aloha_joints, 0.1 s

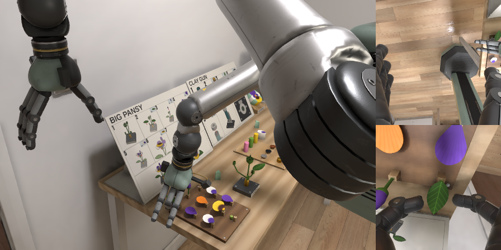R joints 81 -2 -114 72 -59 -10 46, 547 61 34, 16 6 -98, -48 88 -3, 35, tips 0 -28 129, 23 98 133, 0 25 130, -23 98 133. L joints 121 -23 110 89 84 29 -63, 562 342 379, 0 0 -100, 0 -100 0, 126, tips 0 76 145, 23 -74 147, 0 -74 147, -23 -74 147. Torso joints 815. Base. Camera -13 533 667, 65 -61 -45, -67 -74 3
[2.118, -0.395, 1.917, 1.557, 1.460, 0.500, -1.102, 1.00, 0.000, 0.076, 0.145, 0.023, -0.074, 0.147, 0.000, -0.074, 0.147, -0.023, -0.074, 0.147, 1.419, -0.026, -1.997, 1.256, -1.022, -0.167, 0.800, 0.28, 0.000, -0.028, 0.129, 0.023, 0.098, 0.133, 0.000, 0.025, 0.130, -0.023, 0.098, 0.133, 0.815, 0.000, 0.000, 0.000]

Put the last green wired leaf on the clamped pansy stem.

[2.118, -0.396, 1.917, 1.558, 1.460, 0.500, -1.102, 1.00, 0.000, 0.076, 0.145, 0.023, -0.074, 0.147, 0.000, -0.074, 0.147, -0.023, -0.074, 0.147, 1.410, -0.029, -2.002, 1.248, -1.015, -0.170, 0.796, 0.28, 0.000, -0.028, 0.129, 0.023, 0.102, 0.129, 0.000, 0.025, 0.130, -0.023, 0.102, 0.129, 0.816, 0.000, 0.000, 0.000]
